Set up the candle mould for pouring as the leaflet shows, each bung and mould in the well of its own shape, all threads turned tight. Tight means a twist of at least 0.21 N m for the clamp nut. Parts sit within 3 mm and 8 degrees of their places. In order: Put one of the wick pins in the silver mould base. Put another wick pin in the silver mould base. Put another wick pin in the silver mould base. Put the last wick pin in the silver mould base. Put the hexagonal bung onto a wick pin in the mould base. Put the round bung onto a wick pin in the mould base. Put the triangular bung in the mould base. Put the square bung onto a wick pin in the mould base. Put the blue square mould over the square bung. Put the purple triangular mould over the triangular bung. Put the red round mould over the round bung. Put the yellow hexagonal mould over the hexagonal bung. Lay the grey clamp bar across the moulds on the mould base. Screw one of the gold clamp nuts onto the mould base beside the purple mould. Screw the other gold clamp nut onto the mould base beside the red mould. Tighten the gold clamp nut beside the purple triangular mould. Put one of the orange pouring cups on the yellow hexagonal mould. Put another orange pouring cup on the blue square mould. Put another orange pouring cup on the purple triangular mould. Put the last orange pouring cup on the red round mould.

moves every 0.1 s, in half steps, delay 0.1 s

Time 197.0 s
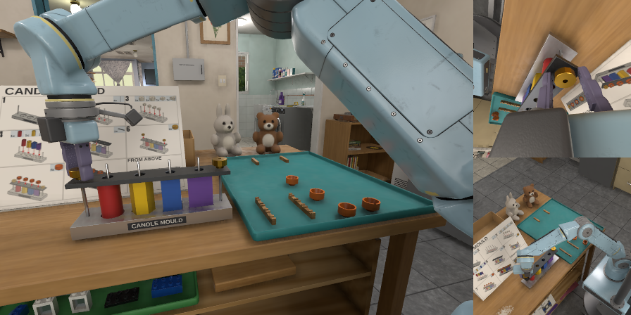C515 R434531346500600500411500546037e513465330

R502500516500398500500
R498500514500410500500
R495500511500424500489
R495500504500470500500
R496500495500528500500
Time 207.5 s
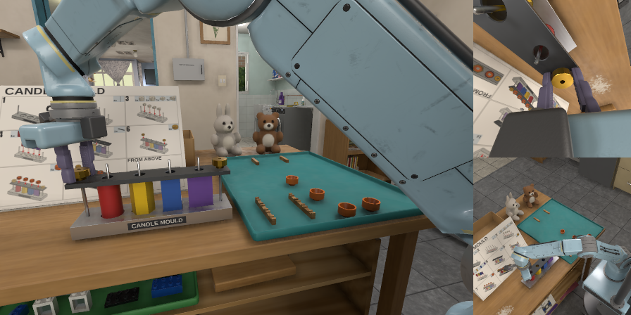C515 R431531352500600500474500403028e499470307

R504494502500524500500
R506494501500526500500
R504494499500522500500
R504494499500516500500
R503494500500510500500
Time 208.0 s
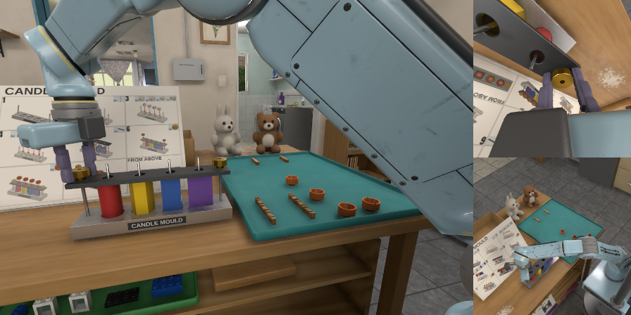C515 R432531352500600500455500410028e499469306

hold
hold
R499494506500474500510
R497494510500444500509
R493496510500418500500
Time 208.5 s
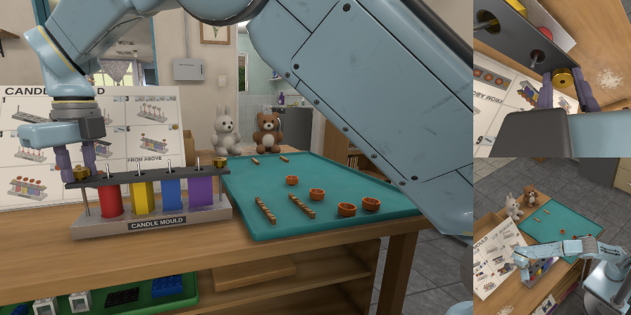C515 R431531352500600500465500406031e499470306

R487500502500402500500
R483502497500394500500
R484500495500396500500
R487500492500412500500
R493500493498434501500
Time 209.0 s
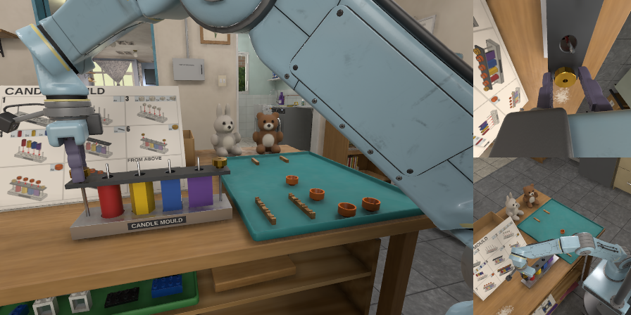C515 R428531352500600501553500415037e499470313

R496498495498462501500
hold
R500500497
hold
R500500500500500500483
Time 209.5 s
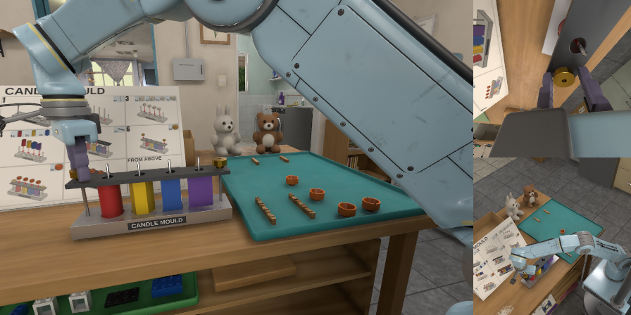C515 R427531352500600500571500430037e500470315

hold
hold
hold
hold
hold
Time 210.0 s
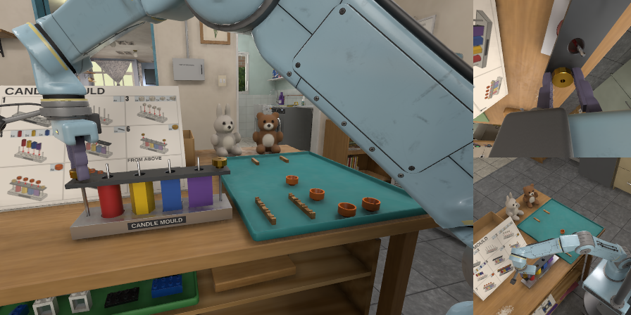C515 R428531351500600500571500430029e500470315

R498500501500502500500
R500500500500510500500
R501500502500520500500
R503500500500530500500
R504500502502536499500
R504500502500532500500
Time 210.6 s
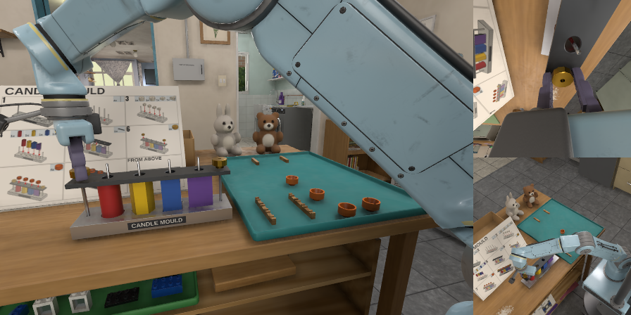C515 R428531352500600500561500421029e500470314

R504500502500526500500
hold
hold
R500500500500502500500
hold
R500500500500504500500
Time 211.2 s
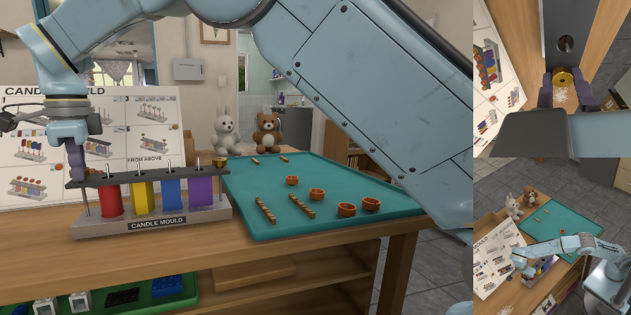C515 R428531352500600500546500411028e500470313

R503500500500510500500
R503500500499520498500
R504500502499530498500
R506500501500536500500
R506500501500538500500
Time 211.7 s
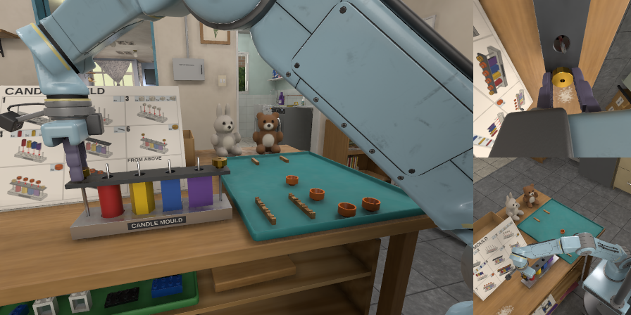C515 R429531352500600500534500406029e500470312

R504500499500538500500
R503500500500532500500
R503500500500526500500
hold
hold
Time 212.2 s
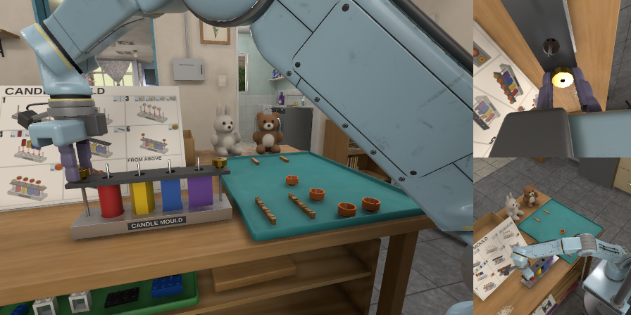C515 R430531352500600500505500400029e499469310

R500500500500502500500
hold
hold
R502500499500508500500
R502500499500516500500
R502500499500522500500
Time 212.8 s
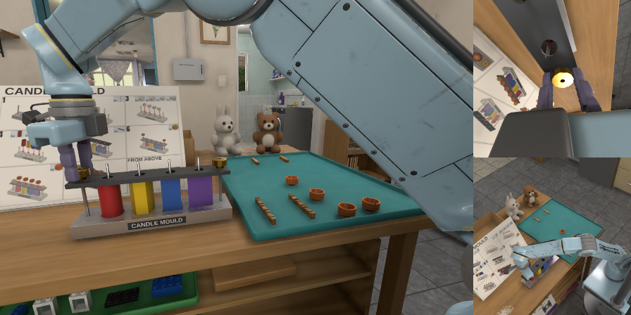C515 R430531352500600500499500400029e499469309

R504500499499528498500
R504500499499530498500
R503500498500528500500
R502500499500524500500
R502500499500520500500
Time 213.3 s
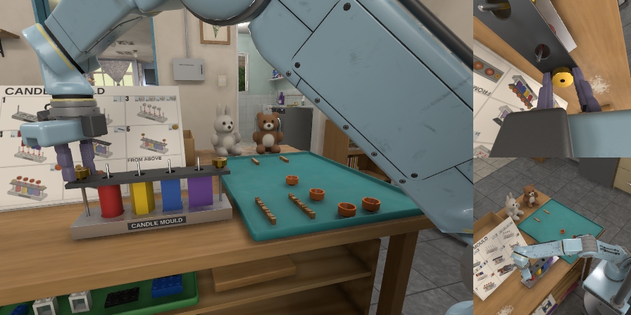C515 R431531352500600501475501403029e499469308

R502500499500512500500
hold
hold
R502500499500508500500
R502500499500514500500
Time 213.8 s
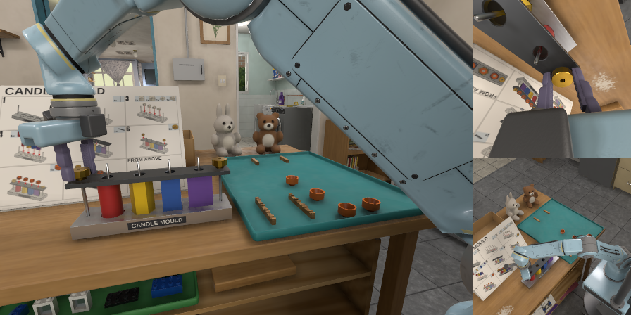C515 R431531352500600501468501405029e499469307

R502500499500516500500
R502500499500514500500
hold
R500500500500504500500
hold
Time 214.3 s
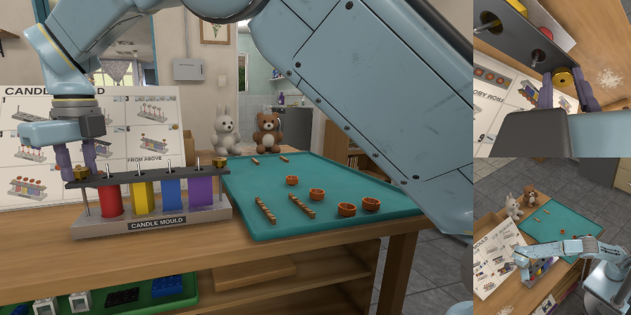C515 R432531352500600501459501409029e499469306

hold
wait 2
R500500500500506500500
R502500499500514500500
R502500499500520500500
R502500499500522500500
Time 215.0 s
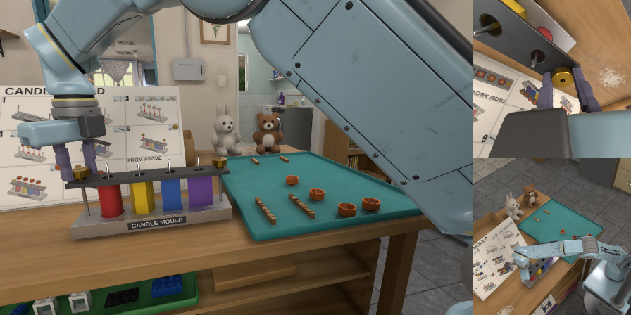C515 R432531352500600501455501411029e499469306

R502500499498518501500
hold
hold
R502500499500502500510
R502500499500502500509
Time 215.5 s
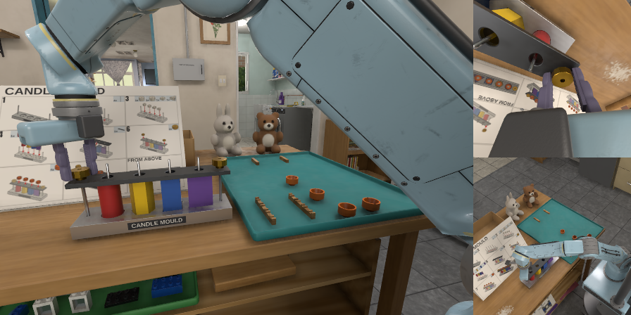C515 R432531352500600500445500416029e499469305

hold
hold
R498500501500496500500
R498500504500480500500
R497500507500462500500
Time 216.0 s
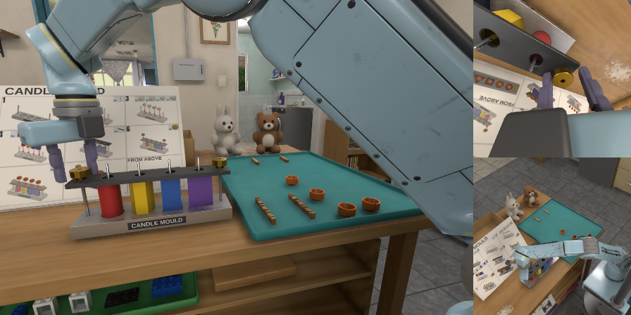C515 R432531352500600500445500416038e499469305

R496500505500454500500
R494500502500458500482
R494500499500474500500
R498500497
hold
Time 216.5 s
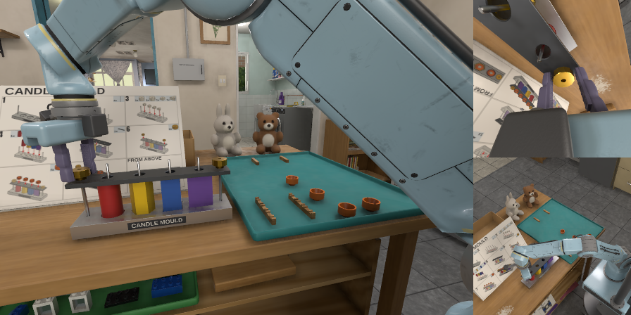C515 R431531352500600500476500403030e499469308

hold
R502500499500508500500
R502500499500514500500
R503500498500522500500
R503500498500526500500
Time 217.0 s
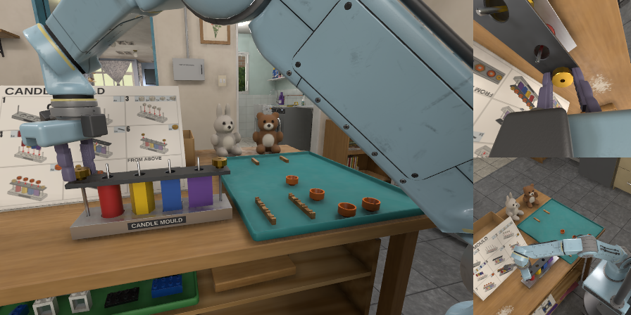C515 R431531352500600500473500404029e499469307

R502500499499526498500
R502500499499520498500
R502500499500512500500
hold
hold
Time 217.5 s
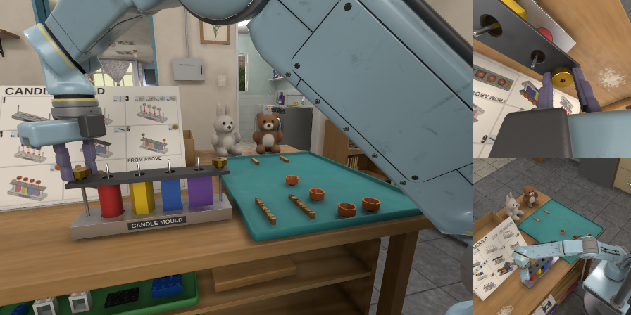C515 R432531352500600500456500410029e499469306

R500500500500500500510
R500500500500500500508
hold
hold
hold
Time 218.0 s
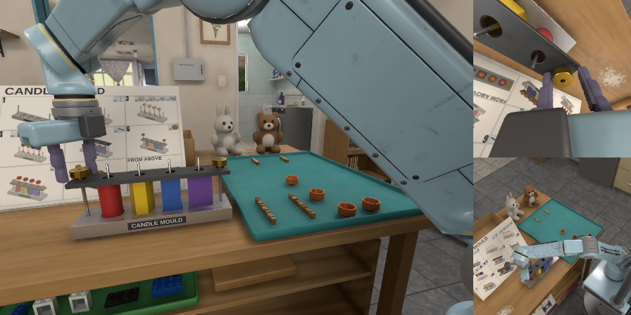C515 R432531352500600500456500410037e499469306

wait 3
R499500498
hold
hold
R500484500
R502468503500498500500
R511456505500482500500
R518458504500464500500
R525470504500444500500
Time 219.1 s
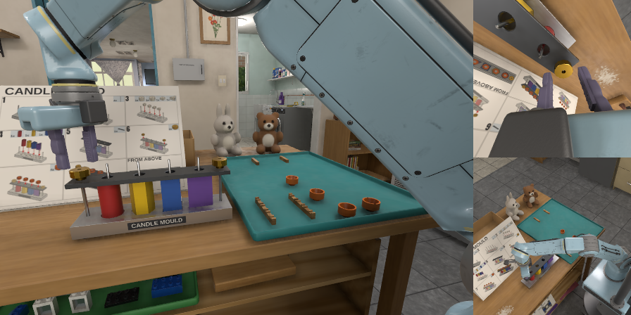C515 R433524353500600500464501407037e500468307

R531484505500430500500
R534492505498424501500
R535492504498422501500
R534492505500420500500
R532492504500420500500
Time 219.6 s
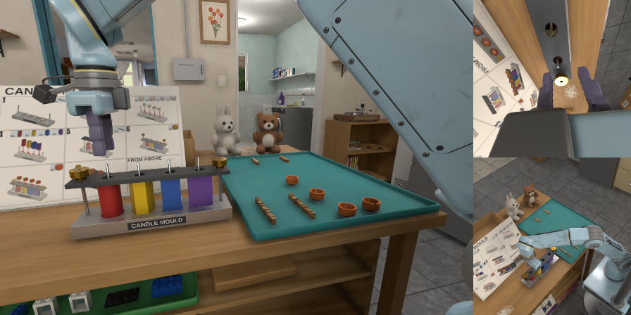C515 R442520354500600500530500405037e510460310

R535494504500422500500
R535494504500422500500
R534492505500420500500
R532492504500422500500
R532492504500422500500
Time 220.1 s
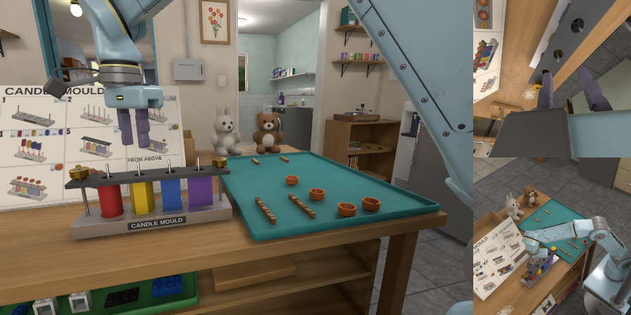C515 R451518355500600500587500450037e519455313

R535494504500420500500
R534496505500424500500
R532498504500422500500
R532500504500420500500
R532504504500422500500
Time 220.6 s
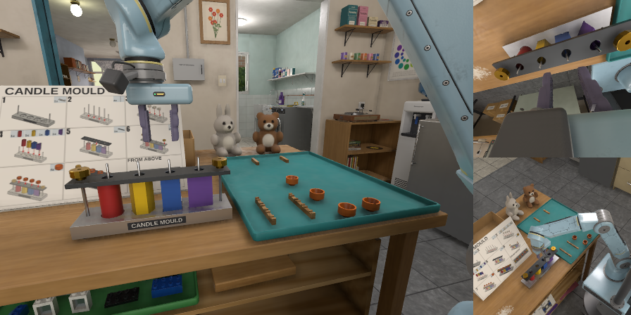C515 R460517357500600500598500522037e528450315

R532504504500422500500
R530504503500422500500
R531506505500422500500
R531506505501422502500
R532504504501422502500
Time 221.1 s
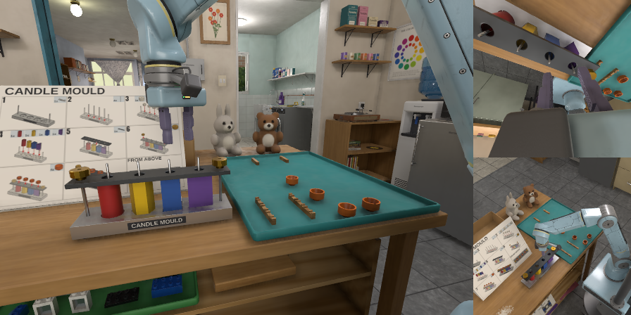C515 R469518358500600500557500582037e536448317

R532506504500422500500
R531506505500420500500
R530506503500422500500
R532504504500422500500
R531504505500424500500
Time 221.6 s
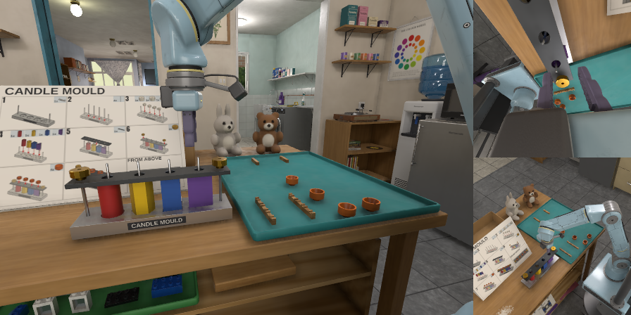C515 R477520359500600500486500599037e543445317

R530506503500422500500
R530506503500422500500
R534504505500422500500
R538506505500422500500
R539506506500426500500
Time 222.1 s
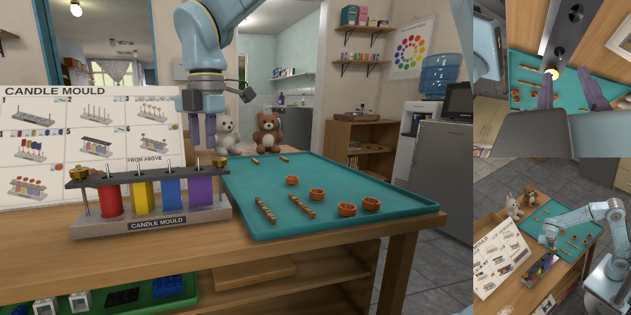C515 R486521361501600500423500564037e549444317

R539506506500430500500
R530506503498448501500
R520504503498468501500
R511502502500484500500
hold
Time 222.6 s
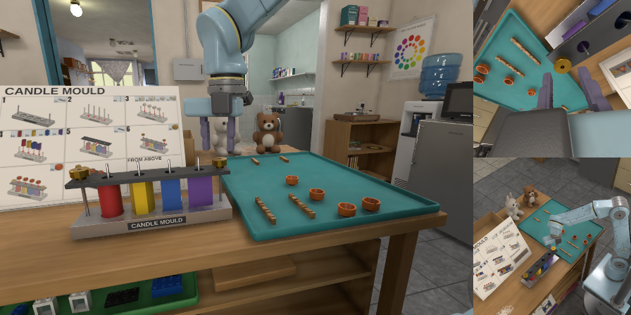C515 R494522362500600500402500520037e554442315

hold
hold
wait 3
R498510501
R498520501
R498528501
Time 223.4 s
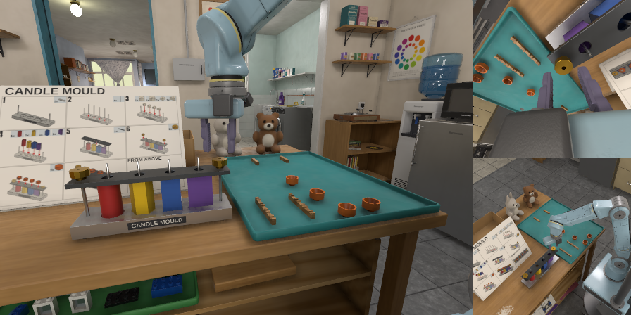C515 R494524362500600500402500520037e554442315

R497528502501500502500
R496524501
R497518500
hold
hold
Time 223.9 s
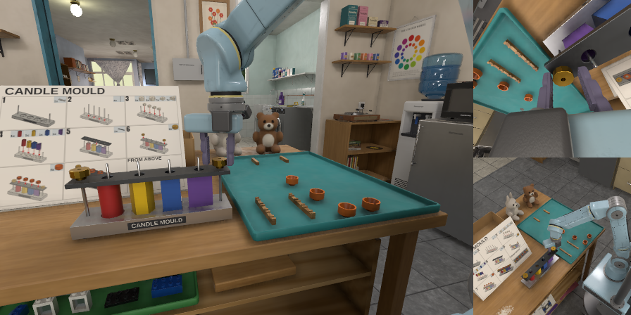C515 R493530362500600500402500520037e552443318

R500500500
hold
R500500500500504500488
R498500497500528500500
R495500494500556500500
R494500492500578500492
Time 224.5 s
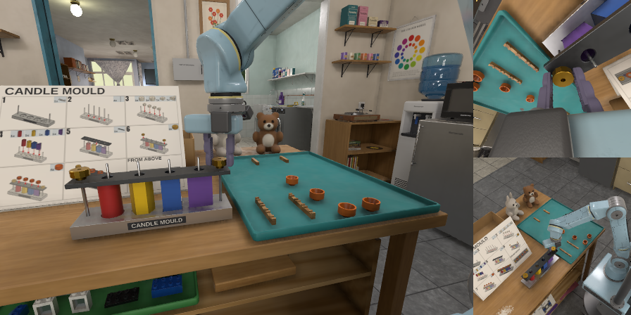C515 R493530362500600500404500528029e552443317

R491500491500590500500
R490500493500598500500
R488500494500598500504e485500489
R488500497499598498500
R487500499499598498500
